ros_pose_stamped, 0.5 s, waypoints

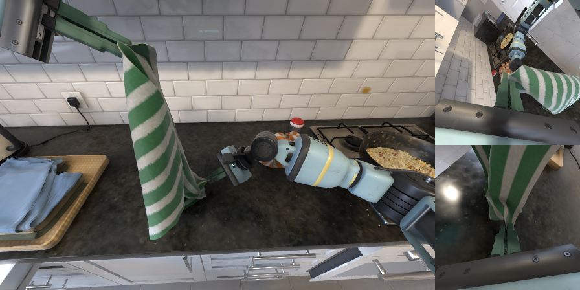R 464 19 971, -1 71 -70, 70 50 50, 3. L 395 133 1364, 18 -85 -50, -53 34 -77, 2. Base. Head 0 42. Camera 143 0 1410, 74 0 -67, 0 -100 0
right_pose: {position: {x: 0.4643, y: 0.0188, z: 0.9710}, orientation: {x: -0.350, y: -0.854, z: -0.355, w: 0.150}}
right_gripper: {position: 0.0025}
left_pose: {position: {x: 0.3950, y: 0.1328, z: 1.3643}, orientation: {x: 0.288, y: -0.816, z: 0.497, w: 0.064}}
left_gripper: {position: 0.0017}
base: {forward: 0.0000, left: 0.0000, turn_left: 0.000}
head: {pan: 0.001, tilt: 0.732}

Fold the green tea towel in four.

right_pose: {position: {x: 0.4643, y: 0.0191, z: 0.9711}, orientation: {x: -0.351, y: -0.854, z: -0.355, w: 0.150}}
right_gripper: {position: 0.0004}
left_pose: {position: {x: 0.3950, y: 0.1328, z: 1.3644}, orientation: {x: 0.288, y: -0.816, z: 0.498, w: 0.064}}
left_gripper: {position: 0.0000}
